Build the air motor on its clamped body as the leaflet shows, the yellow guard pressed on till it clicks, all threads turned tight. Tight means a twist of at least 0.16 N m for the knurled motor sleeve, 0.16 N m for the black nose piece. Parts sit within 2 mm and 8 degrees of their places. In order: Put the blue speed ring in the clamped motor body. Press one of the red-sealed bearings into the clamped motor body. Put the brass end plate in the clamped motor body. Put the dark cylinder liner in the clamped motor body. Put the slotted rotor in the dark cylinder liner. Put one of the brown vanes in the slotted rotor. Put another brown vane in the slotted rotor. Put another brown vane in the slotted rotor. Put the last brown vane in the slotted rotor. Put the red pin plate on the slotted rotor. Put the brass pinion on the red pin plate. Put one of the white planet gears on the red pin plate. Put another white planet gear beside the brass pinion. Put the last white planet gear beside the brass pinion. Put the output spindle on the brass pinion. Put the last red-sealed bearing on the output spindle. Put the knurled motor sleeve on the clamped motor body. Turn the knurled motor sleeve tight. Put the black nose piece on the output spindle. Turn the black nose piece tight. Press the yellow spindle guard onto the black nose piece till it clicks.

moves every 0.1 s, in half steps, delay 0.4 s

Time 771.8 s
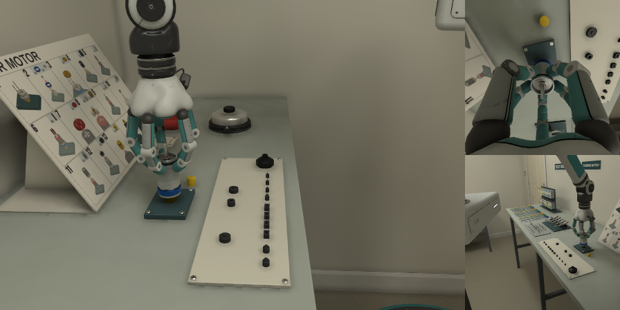C523 R469572402500600500525500403032t500476646i523492646m514519645r486520646l477492645e540438419

R504498502498608499500
R504500502498606499500
R504498502500606500500
R504498502500606500500
R504498502500606500500m490487492r509485491
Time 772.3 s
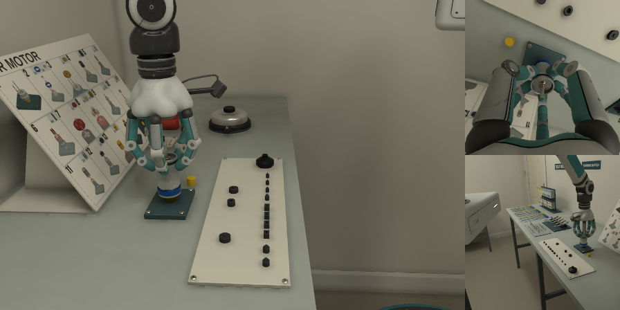C523 R469572402499600500433500426032t500476646i523492646m514519646r486520646l477492645e540438419

R504498502500608500500
R504500502500608500500
R504498502500606500500
R504498502500606500500
R504500502500606500500
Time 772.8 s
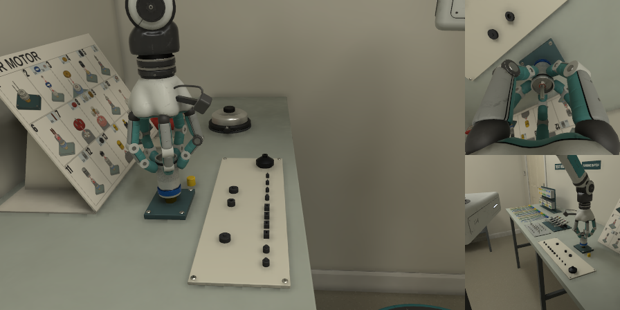C523 R469572402500600500401500514032t500476646i523492646m515519646r486520646l477493645e540438419

R504498502500608500500
R502498501500608500500
R502498501500606500500
R504498502500606500500
R502498501502608501500
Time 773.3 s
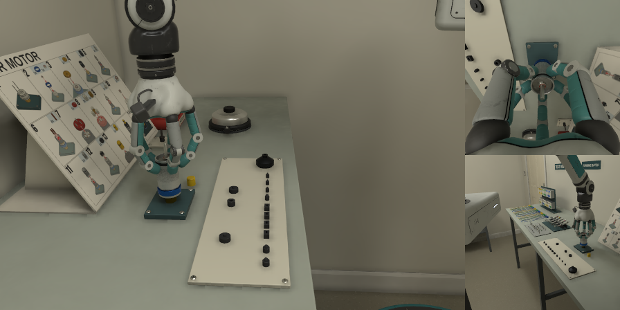C523 R469572402500600500457500590032t500475646i523492646m515519645r486519645l477492645e540438419

R502498501502608501500
R502498501500606500500
R502498501500578500500
R502498501500538500500
hold
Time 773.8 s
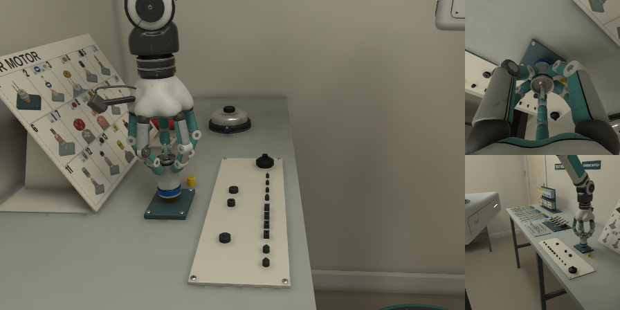C523 R469572402500600500552500586032t500475646i523492646m514519645r486519645l477492645e540438419

hold
Rt500509496i490504495m493491495r507490494l510503496
Rt500503499i497501499m498497499r502497499l503501499
Rt500499500i501500500m501500500r500501500l499500500
hold
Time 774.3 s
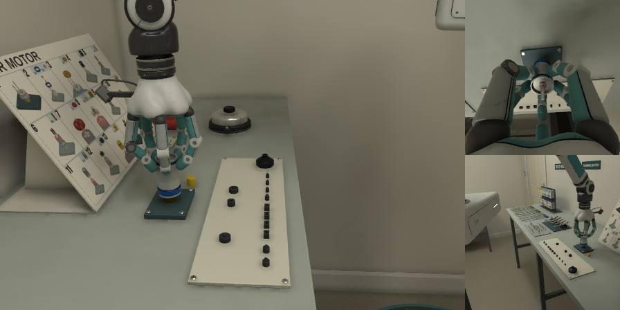C523 R469572402501600500589500545032t500475646i523492646m514519645r486519645l477492645e540438419

R504500502t500499500m500500499r500500499
Rt500499500i501499500m500501500l500499500
Rt500498500i502499500m501502500r499501500l498499500
Rt500498500i502499500m502502500r499502500
Rm501501500r499502500
Ri501500500m501501500r499502500
R503496499500490500500t500499500i502500500l499500500
R503496499500452500500m501502501r499502501l498500501
R502498501499414502500i502500501
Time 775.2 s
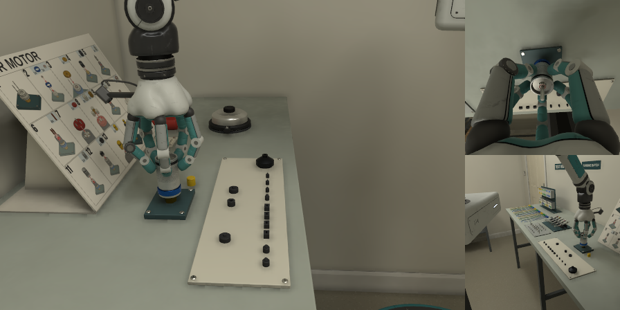C523 R469572402501600500589499545039t500472646i526491646m516522646r484522646l474491646e540438419

R504498502499396502500t500499501
R504498502500394500500t500499500m501501500
R502496501500392500500t500499500
R502498501500392500500
R502498501500394500500
